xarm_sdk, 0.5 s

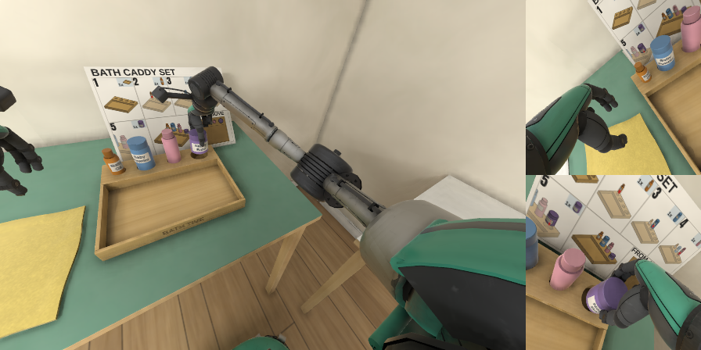R 721 -154 105, -1 1 -100, 100 -2 -1, 51, tips 15 12 124, 24 78 125, 6 77 125, -10 42 56, -22 42 51. L 592 194 159, 1 0 -100, -100 0 -1, 52, tips 15 -13 125, 24 -80 126, 7 -80 126, -10 -40 66, -21 -40 59. Base. Head -31 31. Camera 172 -46 425, 61 -44 -66, -50 -86 11
right.set_servo_cartesian([721.2, -154.2, 104.8, -179.2, -0.3, 88.9])
right.set_gripper_position(447)
right.move_thumb(15.1, 12.2, 124.5)
right.move_index(23.9, 78.4, 125.5)
right.move_middle(6.4, 77.1, 125.3)
right.move_ring(-10.4, 42.0, 56.1)
right.move_little(-21.8, 41.7, 50.8)
left.set_servo_cartesian([592.1, 194.2, 159.1, -179.6, 0.0, -90.0])
left.set_gripper_position(460)
left.move_thumb(14.9, -13.2, 124.6)
left.move_index(23.6, -80.2, 125.8)
left.move_middle(6.6, -80.1, 125.6)
left.move_ring(-10.2, -40.4, 65.8)
left.move_little(-21.1, -39.6, 59.2)
base.move(0.0, 0.0, 0.0)
head.move(-30.7, 30.8)

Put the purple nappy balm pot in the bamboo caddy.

right.set_servo_cartesian([725.5, -152.6, 103.6, -180.0, -0.6, 89.3])
right.set_gripper_position(315)
right.move_thumb(16.7, 34.9, 120.7)
right.move_index(22.5, 65.8, 123.6)
right.move_middle(6.2, 65.7, 122.0)
right.move_ring(-10.6, 42.3, 56.0)
right.move_little(-21.4, 41.7, 50.7)
left.set_servo_cartesian([591.7, 194.2, 159.3, -179.6, 0.0, -90.0])
left.set_gripper_position(461)
left.move_thumb(14.6, -12.7, 124.6)
left.move_index(24.0, -80.1, 125.7)
left.move_middle(6.5, -80.2, 125.5)
left.move_ring(-10.2, -40.4, 65.9)
left.move_little(-20.8, -39.6, 59.1)
base.move(0.0, -0.1, 0.0)
